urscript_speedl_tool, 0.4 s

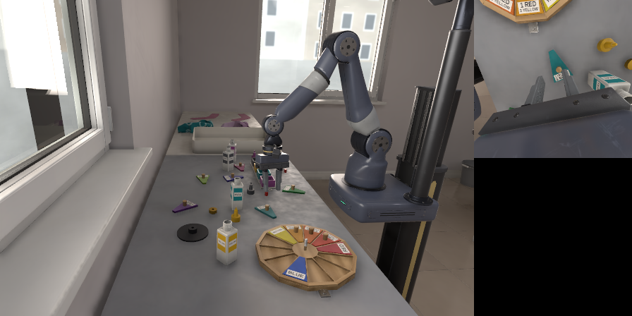R 139 433 966, 4 99 -15, -95 -1 -32, 37. Base. Camera 531, 1 32 95, 100 -3 0

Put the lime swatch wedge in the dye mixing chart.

speedl(in_tool([-0.258, 0.078, -0.039, -0.19, -0.12, 1.38]), a=5)
rq_move(169)
set_base([0.000, 0.000, 0.000])
